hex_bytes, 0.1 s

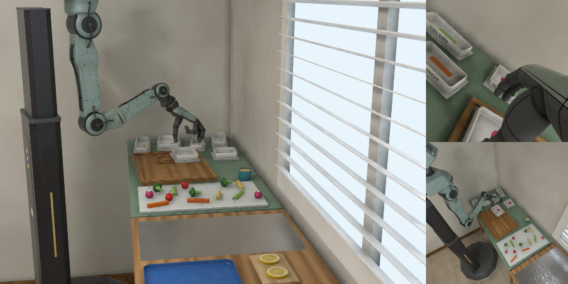R -118 654 2611, 0 100 0, 99 0 16, 88, tips 20 3 149, 30 110 150, 8 110 150, -13 48 80. Base. Camera 743, 0 25 97, 100 0 0

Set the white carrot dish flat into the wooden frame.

92886E8148027FC84F427800812800800800800800800800800800800800800800
